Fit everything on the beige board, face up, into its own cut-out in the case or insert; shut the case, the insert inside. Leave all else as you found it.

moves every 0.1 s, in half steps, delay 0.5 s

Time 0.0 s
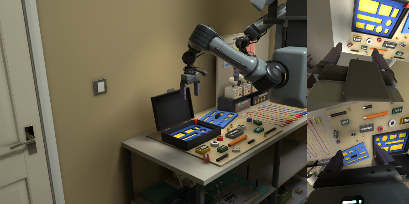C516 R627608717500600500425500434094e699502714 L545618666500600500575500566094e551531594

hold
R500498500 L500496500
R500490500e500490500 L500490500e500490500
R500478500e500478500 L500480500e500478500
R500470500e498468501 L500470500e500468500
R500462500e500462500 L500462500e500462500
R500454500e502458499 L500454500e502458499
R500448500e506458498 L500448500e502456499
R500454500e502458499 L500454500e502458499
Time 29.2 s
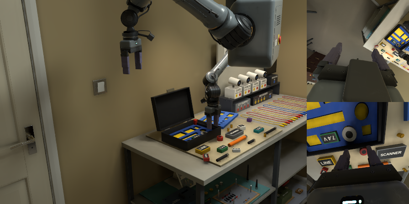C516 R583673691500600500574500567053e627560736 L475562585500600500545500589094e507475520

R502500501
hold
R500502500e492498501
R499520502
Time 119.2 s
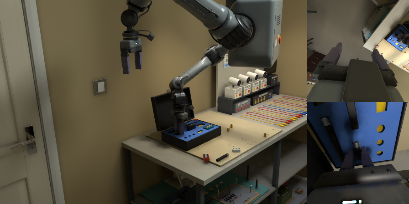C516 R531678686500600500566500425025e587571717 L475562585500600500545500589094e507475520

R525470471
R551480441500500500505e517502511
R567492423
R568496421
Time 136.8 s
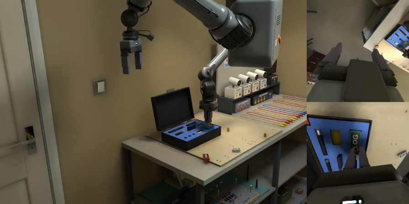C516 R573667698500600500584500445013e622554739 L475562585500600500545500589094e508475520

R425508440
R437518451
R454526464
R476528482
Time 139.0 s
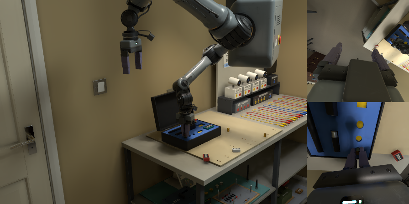C516 R538676670500600500584500445013e584570716 L475562585500600500545500589094e508475520

hold
hold
hold
hold
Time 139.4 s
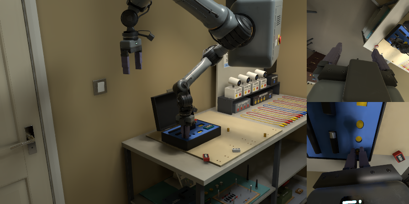C516 R538678670500600500583500445013e584571715 L475562585500600500545500589094e508475520

hold
R500486500
R502474494500498500500
R516472469500488500500
R532478439500478500521e488498493
R541490421500472500500
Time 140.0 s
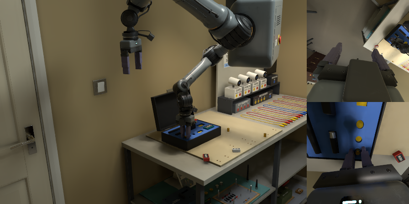C516 R538678670500600500583500445023e584571715 L475562585500600500545500589094e508475520

R542498416500470500500
R546504414500468500500
R546508414500470500500
R545512416500470500500
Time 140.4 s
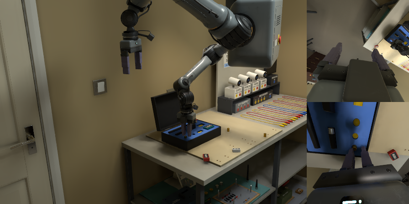C516 R541673666500600500587500450023e584570716 L475562585500600500545500589094e508475520

R541518421498470499500
R535524436498476499500
R524528453500482500500e488516460
R512526474500490500500
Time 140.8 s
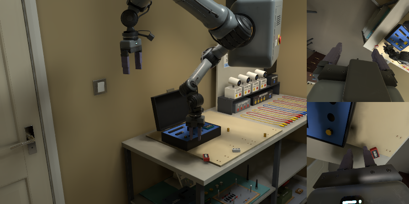C516 R551673647500600500596500472040e580573710 L475562585500600500545500589094e508475520

R503522492500496500500
R502512501
hold
hold
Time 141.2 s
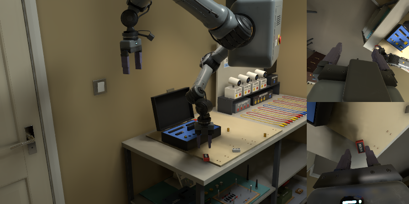C516 R559677631500600500600500492044e577579700 L475562585500600500545500589094e508475520

hold
R500520503
R502538504
R503540502
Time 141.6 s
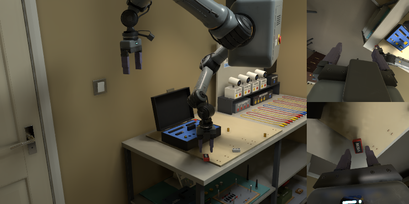C516 R560681629500600500600500495044e576581696 L475562585500600500545500589094e507475520

R500532500
R500518500
R500504500
hold
R500498500500500500474
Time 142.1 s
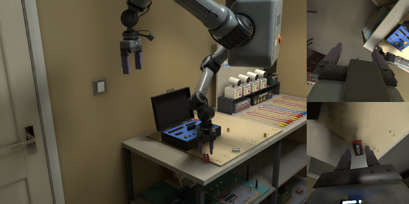C516 R560685630500600500600500495044e577582696 L475562585500600500545500589094e507475520

R500500500
hold
hold
hold
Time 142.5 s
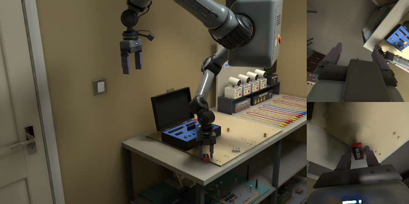C516 R561690630500600500600500495044e578583694 L475562585500600500545500589094e507475520

hold
hold
hold
R499486502
R499472507500502500500
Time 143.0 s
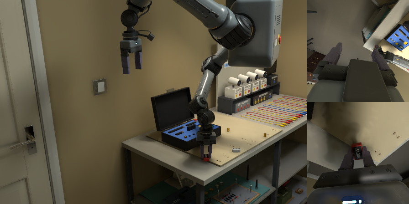C516 R561690630500600500600500495029e578583694 L475562585500600500545500589094e507475520

R502462537500510500500
R506460568500518500500
R508462587500522500500e530466576
R509466590500524500500e535462575
R509468590500524500500e543462571
R509470593500524500500
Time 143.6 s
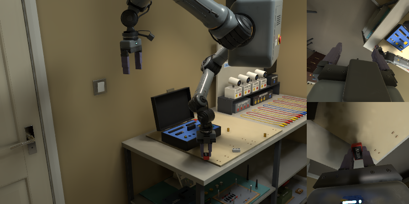C516 R560686630500600500600500494029e578582696 L475562585500600500545500589094e507475520

R508474595501524498500
R508476595501524498500
R508476595500524500500
R509476596500524500500
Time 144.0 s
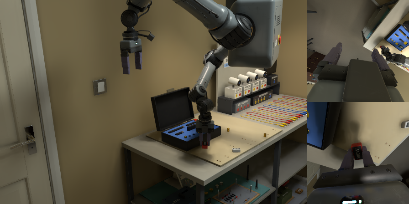C516 R562678648500600500598500479029e585575712 L475562585500600500545500589094e508475520

R508478595500524500500e555456540
R508482595500524500500e551456535
R508486597500524500500e551460529
R508490597500524500500
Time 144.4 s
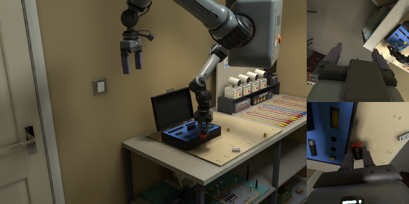C516 R563672669500600500592500461029e596567726 L475562585500600500545500589094e508475520

R506496596500522500500
R507504592500522500500
R508522572500520500500
R504536546502516501500
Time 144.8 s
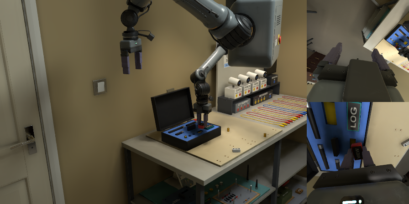C516 R565667690500600500583500444029e609557735 L475562585500600500545500589094e508475520

R501534521502508501500
R501524506
R500514500
R498508499
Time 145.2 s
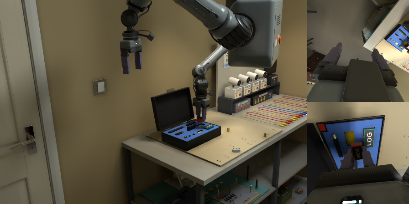C516 R566666711500600500572500430029e619551740 L475562585500600500545500589094e508475520

hold
R500502500
hold
hold
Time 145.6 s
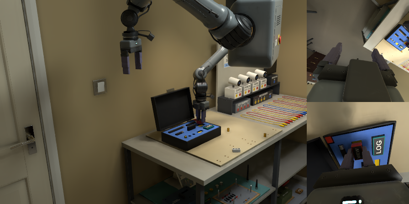C516 R567673718500600500566500425029e619554739 L475562585500600500545500589094e508475520

hold
R500502500
R500504500
R500506500
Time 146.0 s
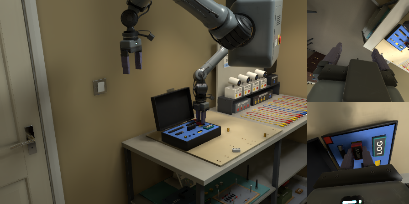C516 R567674718500600500566500425029e619554738 L475562585500600500545500589094e508475520

R502510501
R502512501
R500510500
R498510499500500500510
R498506499500502500509
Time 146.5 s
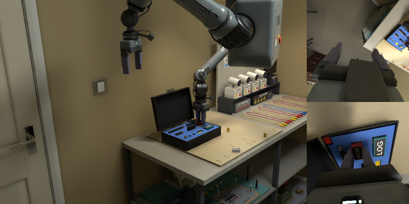C516 R567675718500600500566500425029e618555738 L475562585500600500545500589094e508475520

R500502500
R500500500500500500500
R500500500
hold
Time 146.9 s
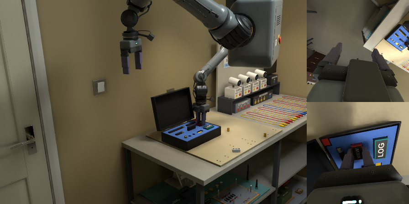C516 R567677718500600500566500425029e618556738 L475562585500600500545500589094e508475520

hold
hold
hold
R500486500
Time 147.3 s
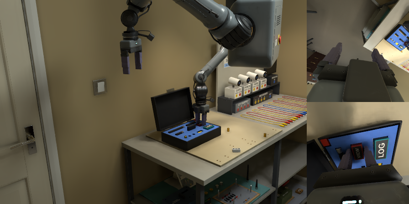C516 R567678718500600500566500425038e618556737 L475562585500600500545500589094e508475520

R504474501
R533474503
R567480501500500500491e550470514
R587490502
R587498502
R593506501
R592508503
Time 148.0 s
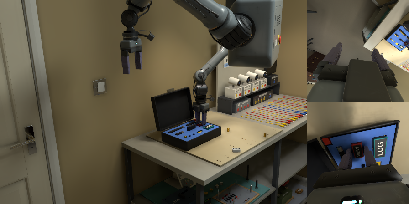C516 R567675718500600500566500425038e619555738 L475562585500600500545500589094e508475520

R589512503
R584516502
R570522501
R550528501
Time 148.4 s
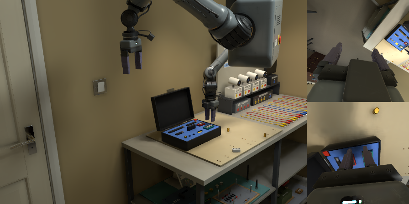C516 R581672719500600500566501425033e632549741 L475562585500600500545500589094e508475520

R526528500
R507522501
hold
hold
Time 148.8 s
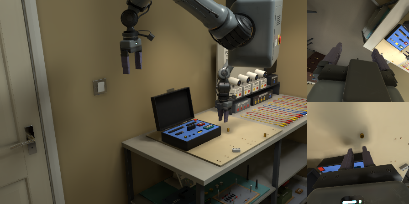C516 R604675719500600500566500425029e645544740 L475562585500600500545500589094e508475520

R500500500
hold
R499504502
R498518503
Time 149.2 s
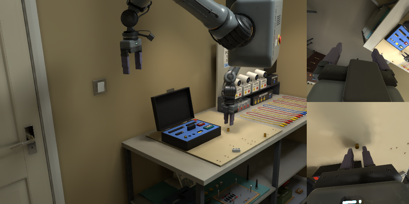C516 R611681719500600500566500425029e646546739 L475562585500600500545500590094e508475520

R495534504500498500500
R496538502
R500530500
R502516501
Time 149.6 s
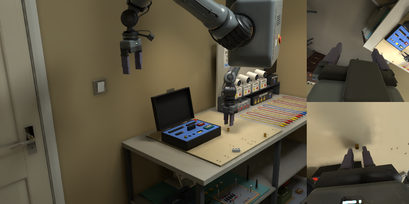C516 R611681719500600500566500425029e646546739 L475562585500600500545500589094e508475520

R500506500
hold
R500500500500500500478
Re493496502
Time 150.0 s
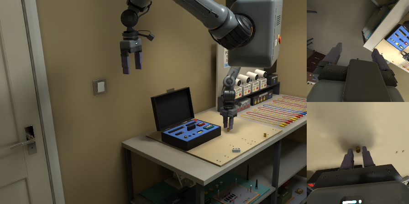C516 R610688720500600500567500426029e643551738 L475562585500600500545500589094e508475520

hold
hold
hold
hold
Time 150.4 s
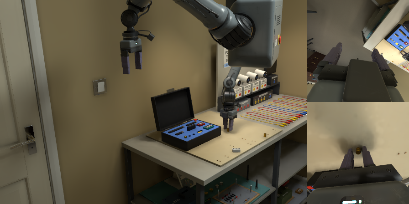C516 R610689720500600500567500425029e642552738 L475562585500600500545500589094e508475520

hold
hold
hold
hold
